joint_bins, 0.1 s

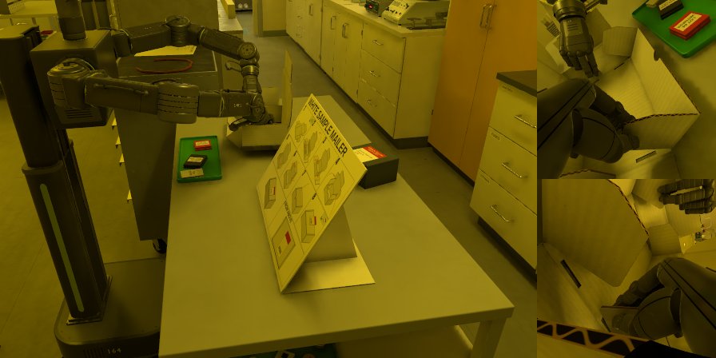R joints 89 35 -107 89 90 -28 -41, 599 -62 32, 45 -3 -89, 8 100 0, 0, tips 13 33 104, 20 43 105, 5 42 105, -9 36 47, -18 35 43. L joints 95 40 -110 74 137 -62 -67, 549 160 65, -11 -1 -99, -5 100 -1, 0, tips 12 -35 103, 20 -42 105, 5 -45 105, -9 -36 47, -18 -36 43. Torso joints 695. Base. Camera 404 -1365 621, 12 86 -49, 99 -15 -2

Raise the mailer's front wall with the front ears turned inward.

128 128 128 128 128 128 128 0 128 128 128 128 128 128 128 128 128 128 128 128 128 128 128 127 127 128 127 126 133 132 0 128 128 128 128 128 128 128 128 128 128 128 128 128 128 128 128 128 128 128
